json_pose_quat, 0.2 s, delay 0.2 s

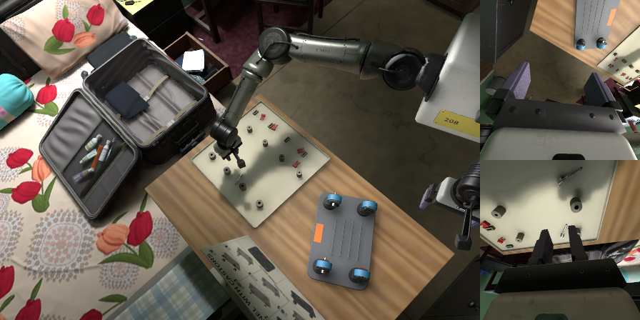R 338 -698 137, -2 -7 -100, 94 -33 0, 30. L 368 -18 465, 0 0 -100, 0 -100 0, 94. Base. Camera 753 -222 1299, -31 -33 -89, -48 87 -15
{"right": {"position": [0.338, -0.698, 0.137], "rotation": [0.022, 0.816, 0.577, -0.030], "gripper": 0.030}, "left": {"position": [0.368, -0.018, 0.465], "rotation": [0.000, 1.000, 0.000, 0.000], "gripper": 0.094}, "base": [0.000, 0.000, 0.000]}

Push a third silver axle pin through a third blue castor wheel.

{"right": {"position": [0.291, -0.790, 0.099], "rotation": [0.017, 0.906, 0.420, -0.042]}, "left": {"position": [0.369, -0.018, 0.465]}}
